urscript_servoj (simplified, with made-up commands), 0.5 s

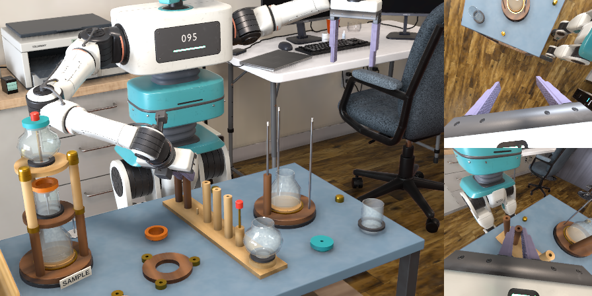R joints 73 44 -82 78 -51 93 -101, 402 -150 108, -52 57 -64, 74 67 0, 19. L joints 127 67 -98 98 -71 114 -26, 400 380 329, 0 0 -100, -87 -50 0, 100. Torso joints 392. Base. Camera 1709 -756 779, -81 44 -39, 49 87 -2
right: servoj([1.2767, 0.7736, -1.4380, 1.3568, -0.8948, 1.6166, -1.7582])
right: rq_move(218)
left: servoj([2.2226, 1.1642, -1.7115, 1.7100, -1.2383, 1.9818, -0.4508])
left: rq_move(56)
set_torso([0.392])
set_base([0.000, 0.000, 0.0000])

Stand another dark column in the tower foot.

right: servoj([1.3491, 0.7881, -1.4414, 1.3930, -0.8494, 1.6375, -1.6977])
right: rq_move(236)
left: servoj([2.2233, 1.1640, -1.7112, 1.7097, -1.2379, 1.9826, -0.4507])
set_base([0.000, 0.000, 0.0003])
